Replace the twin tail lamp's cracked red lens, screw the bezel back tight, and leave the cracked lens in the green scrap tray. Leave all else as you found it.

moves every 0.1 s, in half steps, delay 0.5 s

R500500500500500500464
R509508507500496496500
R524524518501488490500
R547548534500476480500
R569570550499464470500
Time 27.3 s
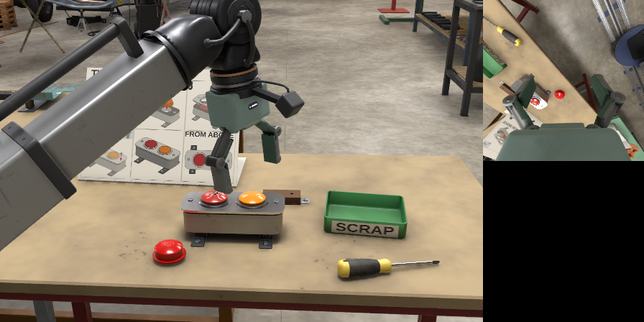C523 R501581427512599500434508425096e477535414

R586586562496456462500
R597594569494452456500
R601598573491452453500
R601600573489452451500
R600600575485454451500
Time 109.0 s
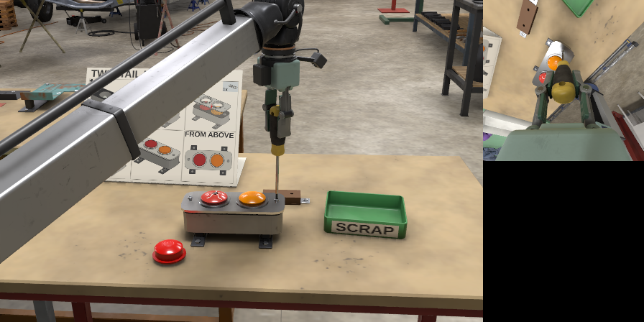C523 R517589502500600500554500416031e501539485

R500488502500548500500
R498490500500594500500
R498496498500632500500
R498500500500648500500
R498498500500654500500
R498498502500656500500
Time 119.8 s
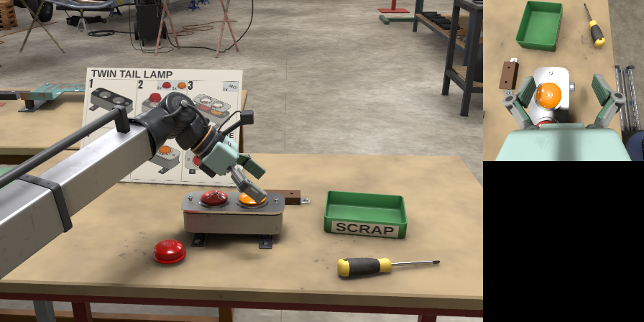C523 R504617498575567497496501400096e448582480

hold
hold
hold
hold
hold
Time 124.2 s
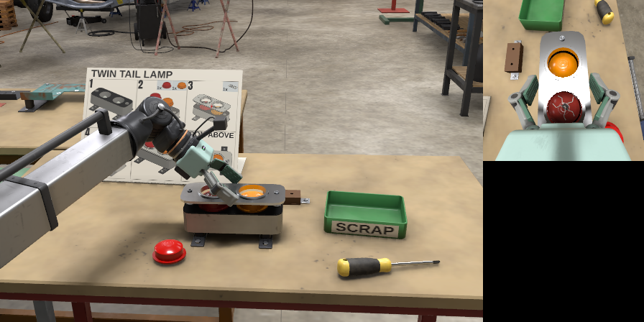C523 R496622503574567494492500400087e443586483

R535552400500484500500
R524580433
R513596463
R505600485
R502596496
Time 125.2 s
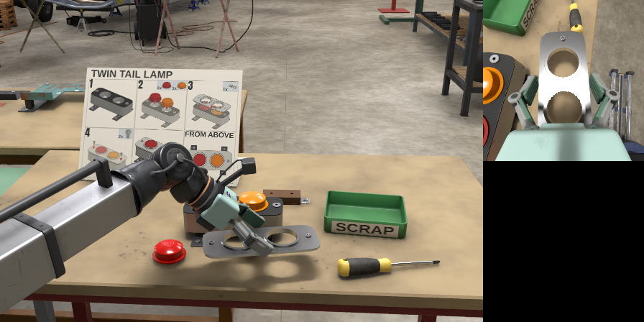C523 R508635469573568508511500401087e452600444

R500506500500498500510
hold
hold
hold
hold
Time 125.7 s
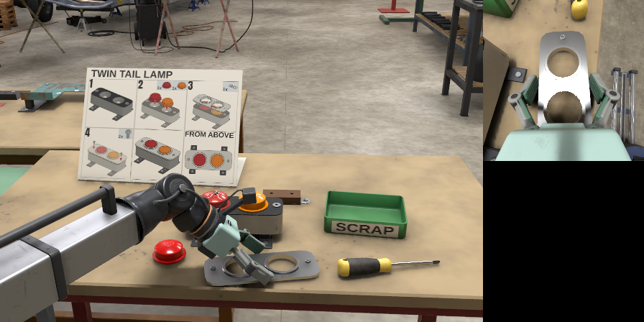C523 R508646469573567508511500401087e451608444

hold
R500480500
R498456500
R495420507500498500500
R486396519500494500480
R472388543500484500500
R456394568500474500500
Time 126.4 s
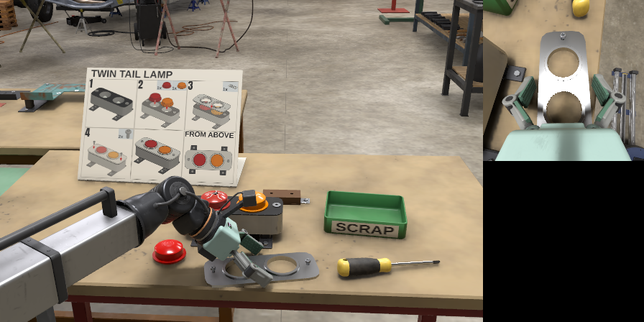C523 R508647469573567509512500401096e451608444

R440418592500466500500
R428442609500460500500
R423464616502456500500
R421474618502456498500
R428480607504460498500
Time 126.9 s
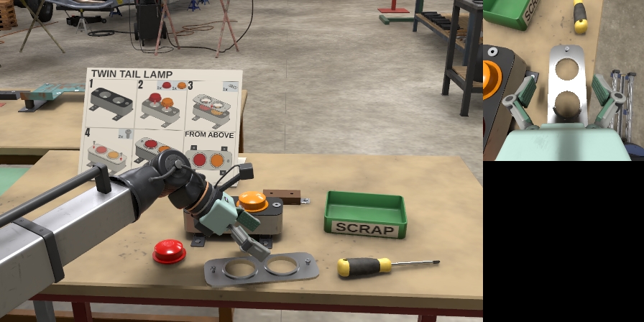C523 R506629473573567512517500401091e449592446

R438488592502464496500
R458502564502474498500
R474514541502484498500
R488516519
hold
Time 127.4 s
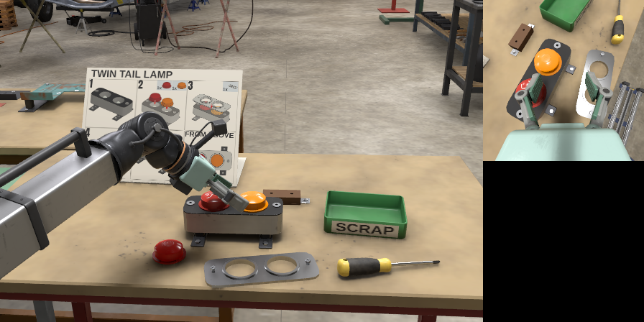C523 R491619495567567532543500410076e439584456

hold
hold
hold
hold
hold
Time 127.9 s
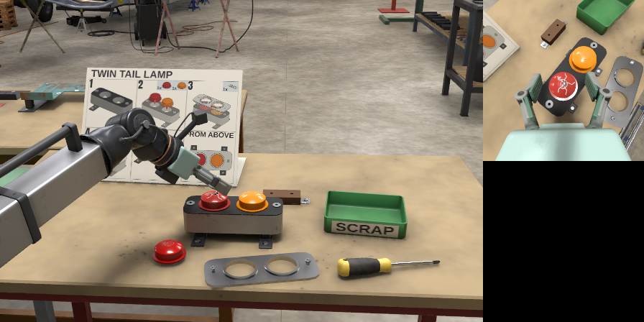C523 R484620506563566542556500417076e436586460

R500514500
R500526500
R500536500
R500534500
R500530498
R500524500
hold
R500506500
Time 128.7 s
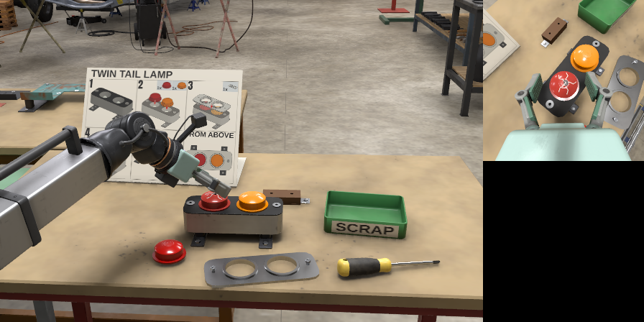C523 R484622506562566542556500417076e436589460

hold
R500500500500498500473
R500500500
hold
hold
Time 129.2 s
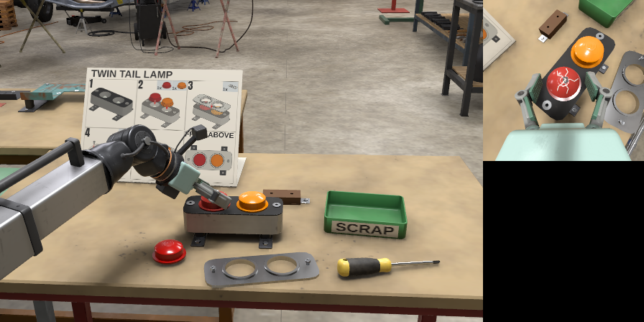C523 R484627506563566542556500417076e436593460

hold
hold
hold
hold
R500482500
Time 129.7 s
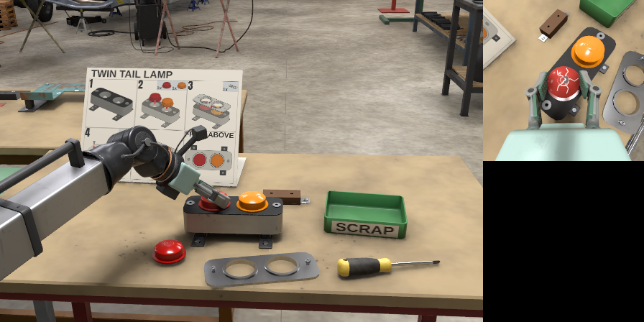C523 R484627506562566543556500417054e436593460

R502460500
R512428501500502500500
R530412501
R571430505
R609462510500504500500
R640494513500504500500
R652510514500506500500
R654516512500506500500
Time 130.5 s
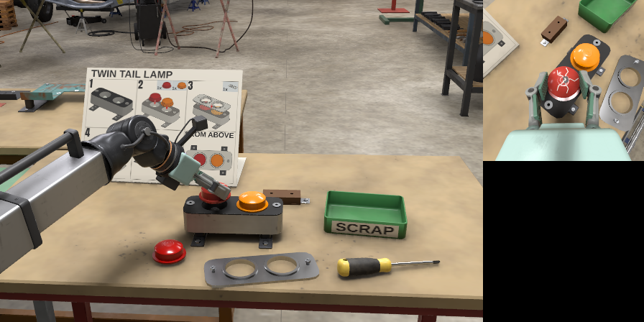C523 R485619506562566542556500417054e438585460

R656518511500506500500
R656518511500506500500
R654516512
R654516512500506498500
R656516511500506498500
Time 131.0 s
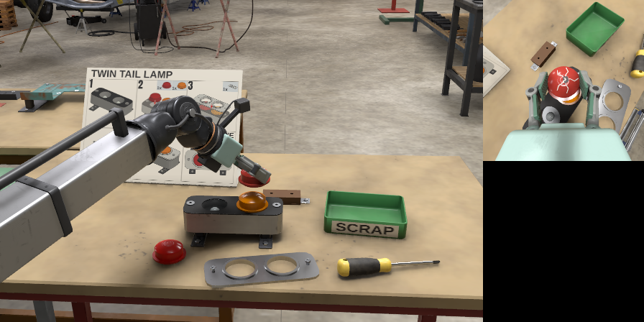C523 R511615508563566540553500416054e461581465

R654518513
R650520512500506500500
R630530510
R603542508
R565548504
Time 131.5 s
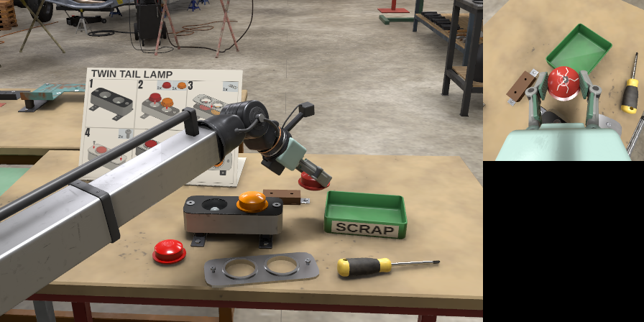C523 R543619510565566538550500413054e489584470

R534544503
R512530501
hold
R500504500
hold
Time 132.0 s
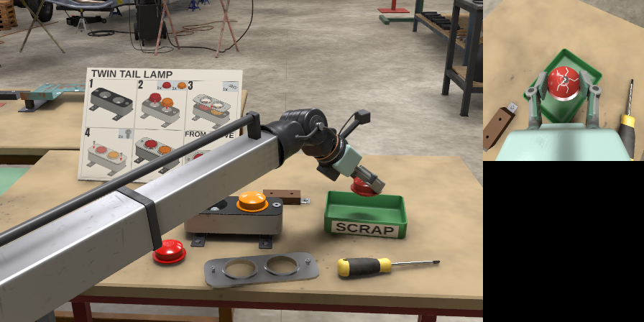C523 R568625512566566536548500412054e513590474

hold
R500520500
R500540500
R500558500
R500562500
R500552500
R500538500
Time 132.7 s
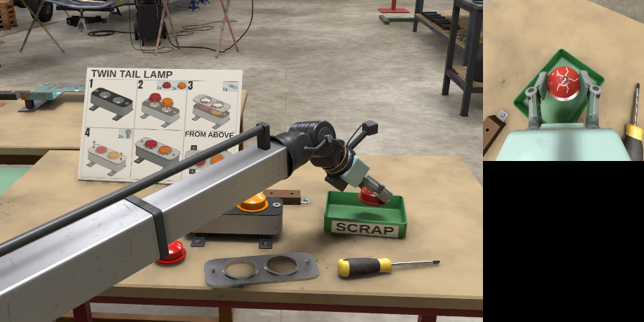C523 R569629512566566536548500412054e514594474

R500522500
R500510500500502500516
hold
hold
hold
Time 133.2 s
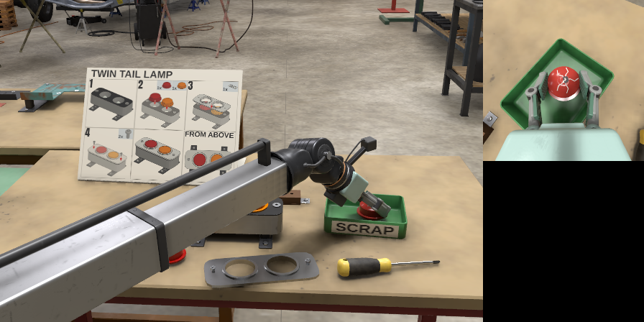C523 R569640512566566536548500412054e514603474

hold
hold
R500476500
R496448498500498500508
R477414492
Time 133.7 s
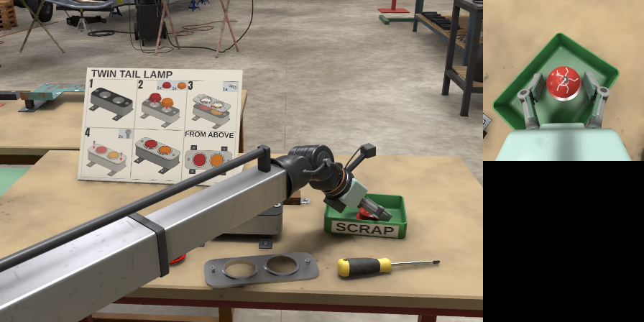C523 R570641512566566535547500412070e514604475

R450398485
R411410474500496500500
R378436465500494500500
R357464457500492500500
R347480454500492500500
R345484454500492500500
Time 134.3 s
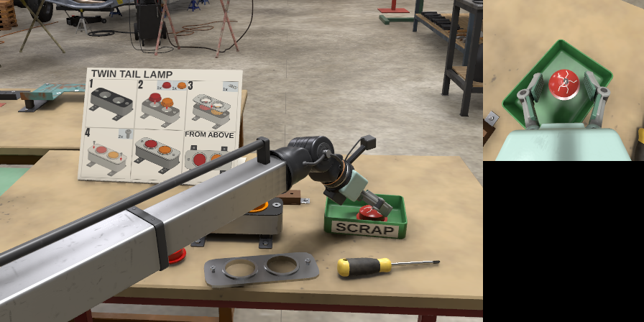C523 R568633512566566536548500412078e511595473

R343486455500492500500
R345486454500492500500
R345488454500490500500
R345488454500490500500
R345488454500490502500
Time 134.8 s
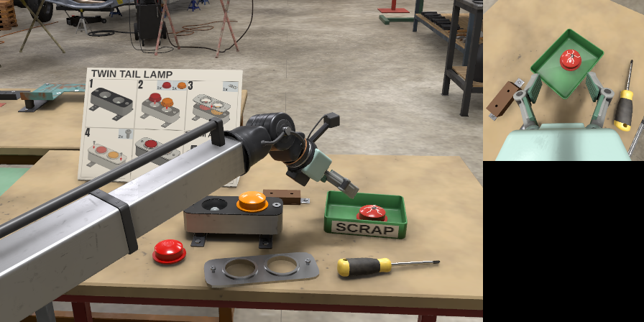C523 R542622505564566539552500414078e486587463

R345486454500492502500
R345488454500492502500
R345488454500492500500
R347494454500492500500
R355512457500492500500
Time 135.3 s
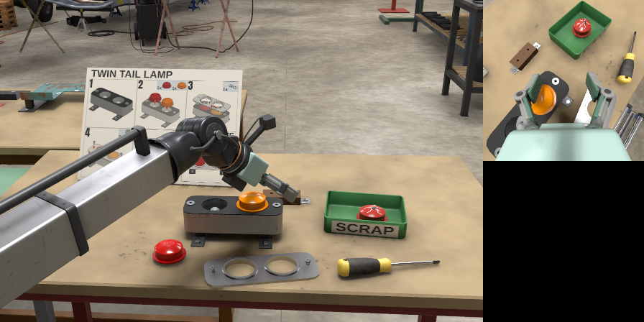C523 R511619495562566543557500418078e457585450

R370538462500492500500
R403568471
R434584482
R465580489
R484564496
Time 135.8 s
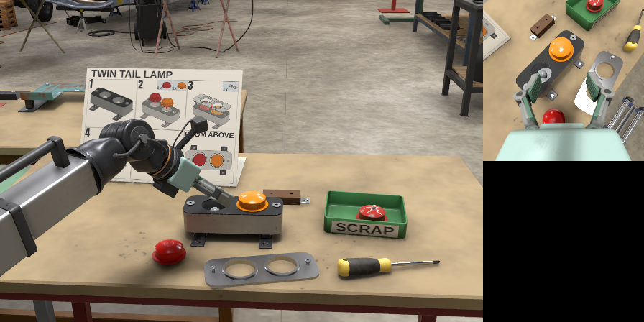C523 R479617486559566546561500421078e429584438

R494540499
hold
hold
hold
hold
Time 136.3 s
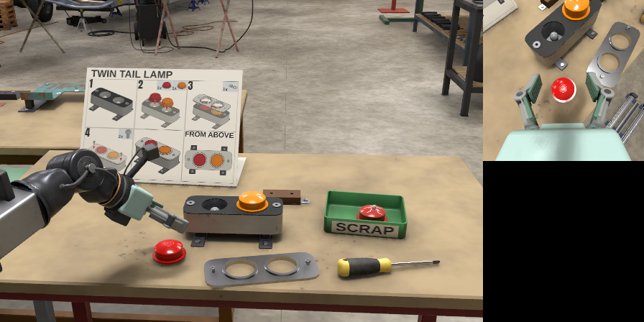C523 R462630482558565548564500423078e417596432

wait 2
R500516498
R500530498500498500500
R500542498
R500540500
R500534500
R500526500
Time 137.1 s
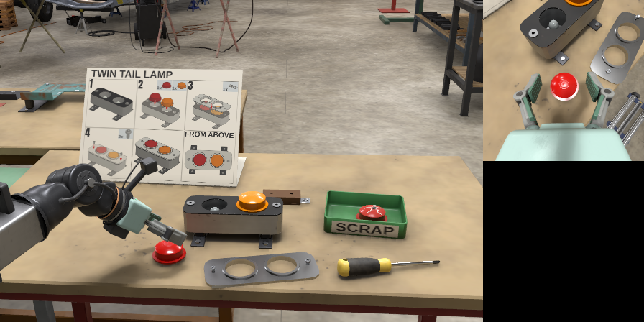C523 R462634481558566548564500423078e417599432

R500516500
hold
hold
R500500500500500500471
hold
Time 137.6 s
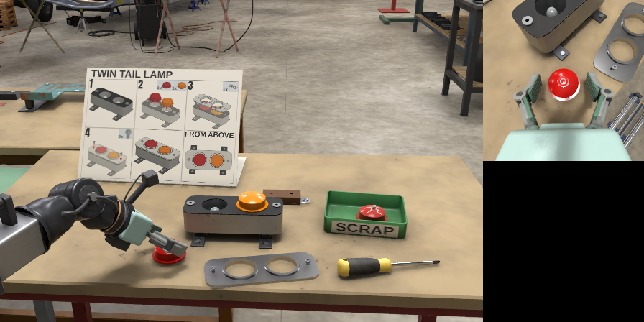C523 R462641481558566549564500423078e417605432

hold
hold
hold
hold
hold
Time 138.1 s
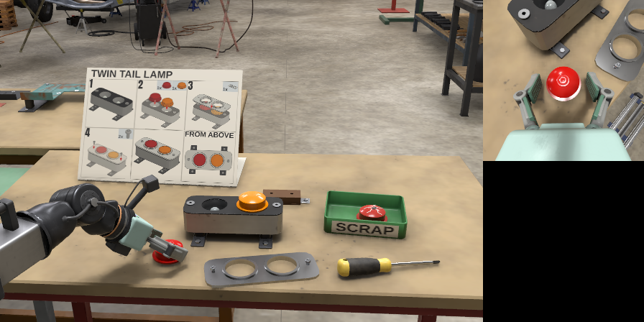C523 R462642481558566549564500423078e417606432

hold
R500478500
R502452502
R509416509500502500500
R520392522
R543390548500506500500
R565404572500508500500
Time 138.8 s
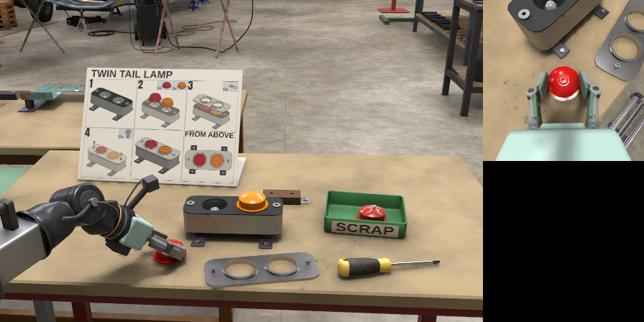C523 R462642481558566549564500423054e417605431

R583430595500512500500
R590456602500512500500
R583490595500512500500
R567518576500510498500
R543534548
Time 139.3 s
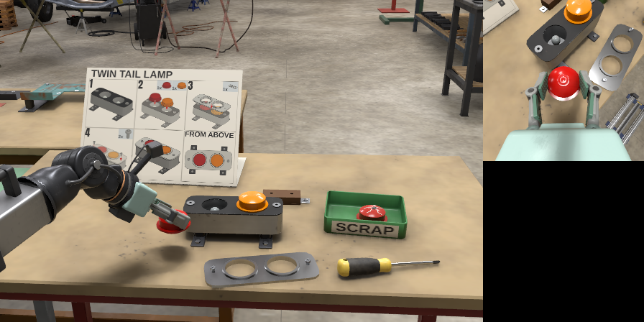C523 R467623487559566547562500422054e422589439

R522538524
R507528507
hold
hold
hold
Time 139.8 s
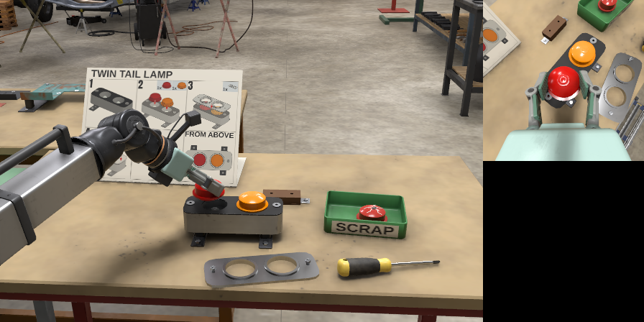C523 R483621505562566542556500417054e436586459

hold
R500508500
R500516500
R498522502
R498522500
R498514500
R500508500500500502521
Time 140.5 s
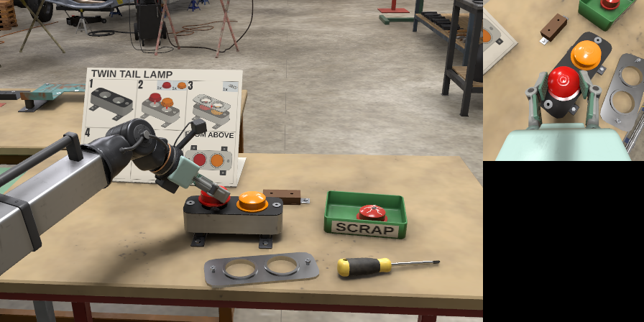C523 R484624506563566542556500417054e436590460

hold
hold
hold
hold
hold
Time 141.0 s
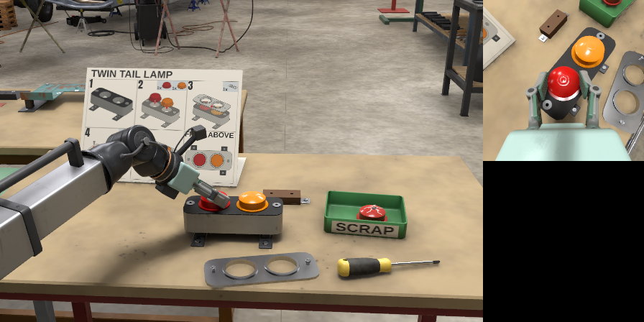C523 R484627506563565542556500417054e436593460

R500478498
R503456494500502500520
R516430476500510500500
R534424453500518502500
R553456425498528502500
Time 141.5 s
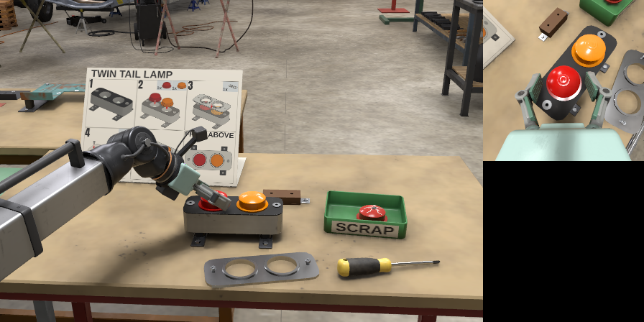C523 R484628506562566542556500417076e436593460

R567498403498536504500
R574540393498540502500
R576558388498542502500
R574566389498542500500
R570570395500540500500
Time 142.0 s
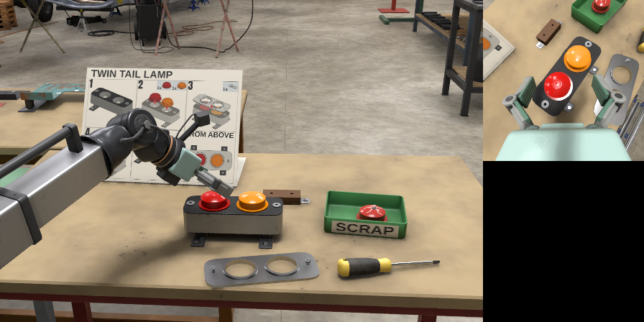C523 R488617500565567537549501413096e439583457

R558574414500534498500
R542574436500524498500
R524564462498514500500
R512550481498508500500
R505530491
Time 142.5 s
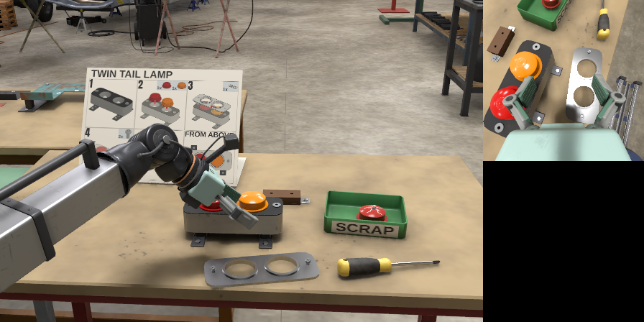C523 R503627478571568517523501403096e448591448

R502516498500502500500
hold
hold
hold
hold
